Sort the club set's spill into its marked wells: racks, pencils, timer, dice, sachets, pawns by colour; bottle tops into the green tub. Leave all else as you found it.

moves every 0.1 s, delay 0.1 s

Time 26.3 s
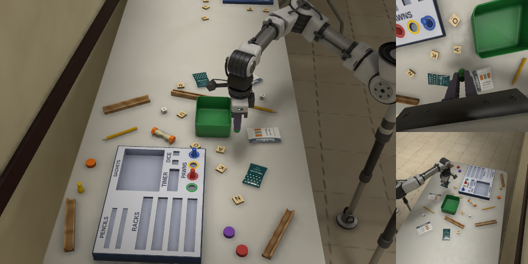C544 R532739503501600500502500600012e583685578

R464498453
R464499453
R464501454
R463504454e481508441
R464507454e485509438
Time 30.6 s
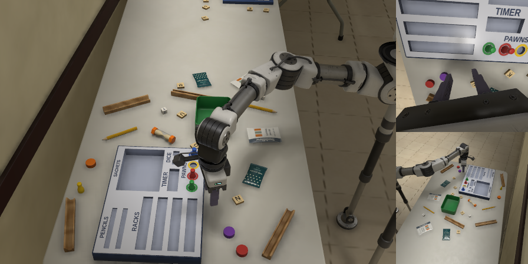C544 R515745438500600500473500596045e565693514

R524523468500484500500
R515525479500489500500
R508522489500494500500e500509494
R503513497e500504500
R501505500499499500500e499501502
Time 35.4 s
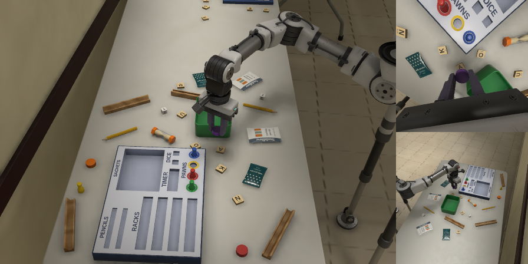C544 R518742505500600499414500551030e578692574

R496506549500493500500
R497511536501496500500
R499513521
R500510508
R500504502500500500500
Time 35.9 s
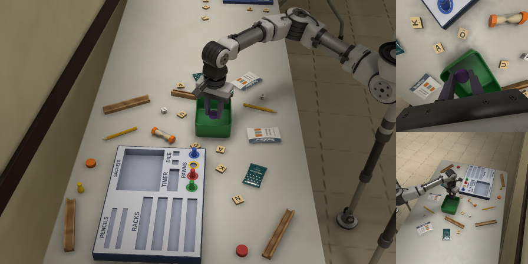C544 R516746526500600500409500542030e585696585

hold
hold
hold
hold
R500512500
R500524500
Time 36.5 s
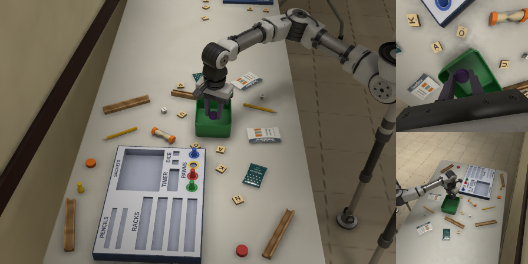C544 R516748526500600500409500542030e586697585

R500532500e499514502
R500530500e499511501
R500523500
R500517500
R500510500
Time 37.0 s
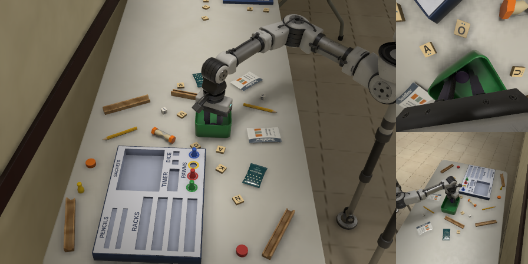C544 R516761526500600500409500542030e585703586

R500506500
hold
hold
R500500500500500500507
hold
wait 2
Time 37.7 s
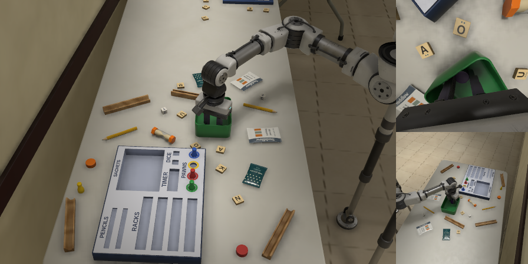C544 R516763526500600500409500542036e585704586

hold
hold
R500486500
R500471500
R501456501e502477498
R505452505500500500497e506474501
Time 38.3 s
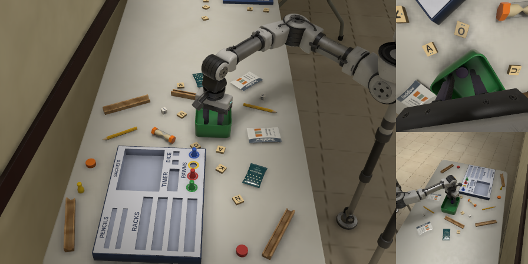C544 R516756526500600500409500542037e585702586

R516459515500499500500e517478512
R529472526
R537486534500499500500
R539495537500498499497
R540503537500498499500e543502531
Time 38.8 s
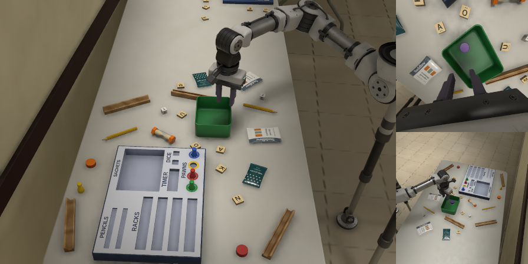C544 R528740538499600500409499541033e596693594

R540506537e546503529
R540508537500499500500e548506527
R540511537e547510523
R539513536500498499500e549511521
R538516535e548513517
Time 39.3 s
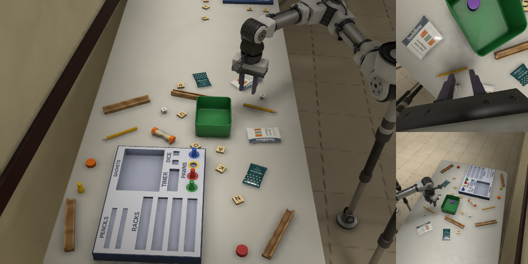C544 R548744557499600500408499539033e619696609

R535520532e547514514
R530523528500499500500
R520523519
R511520510
R504513503
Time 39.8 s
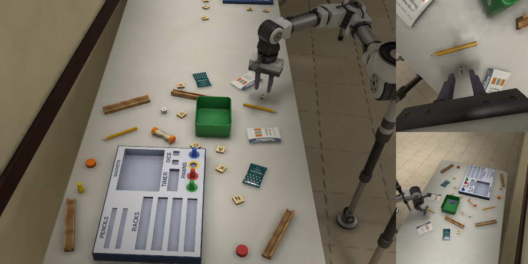C544 R562755570499600499407500537033e641704616

hold
hold
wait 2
R499507501
R499513501
R499516501
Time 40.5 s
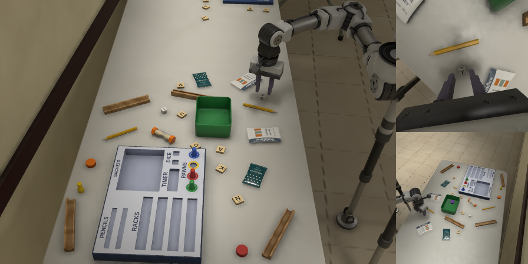C544 R563758571500600500407500537033e642706616

R500512501
R500508500e500501500
R500504500
R500502500
hold
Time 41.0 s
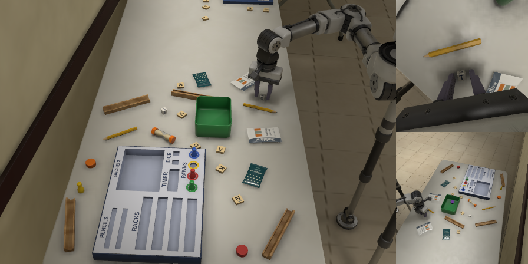C544 R563763571500600500407500537033e642708616

hold
R500500500500500500466
hold
hold
hold
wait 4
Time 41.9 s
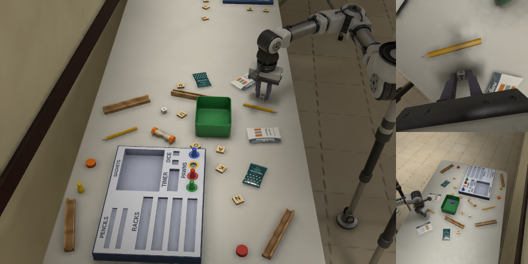C544 R563763571500600500407500537018e642708616

hold
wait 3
R498485497
R493470493500499500500
R482465482500497500500
R471471471500495500500e456480489
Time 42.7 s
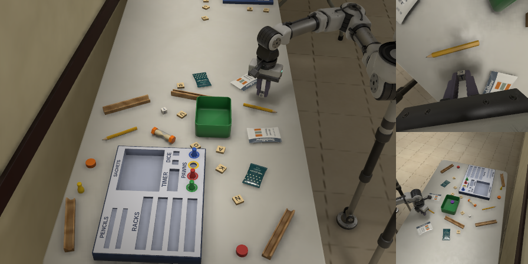C544 R562758570500600500407500537017e640706616

R462479463500495500500e447482485
R459485460500495500500e444487481
R459490458500495500500e445492478
R459493458500494500500e446495474
R458494458500494501500e449495471
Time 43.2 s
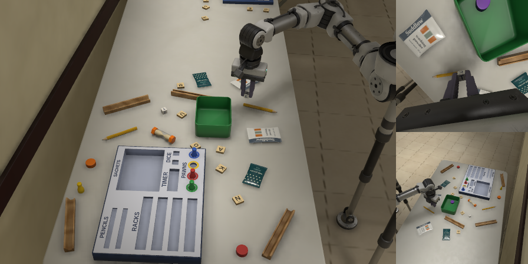C544 R544747552500600500404501528017e615698608

R457495458500495501500e452494468
R458497458500495501500
R458498458500495501500
R458499458500494501500
R458499458500494501500e461499456
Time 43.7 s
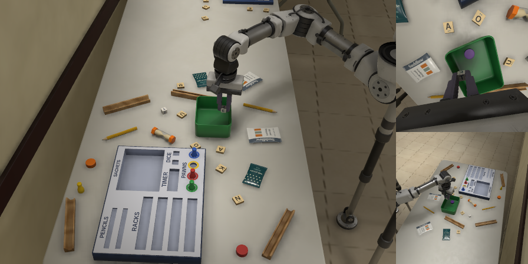C544 R523745530500600500402500519017e590697590

R458500459500495500500e464499453
R457501459500495501500e467499450
R457503459500495501500
R458505459500495501500
R460508460500495501500
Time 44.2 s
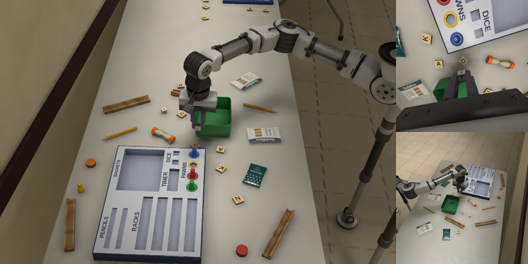C544 R502745508500600500400500510017e572697565

R463513464500495501500
R474517475
R485519488
R494513497
hold
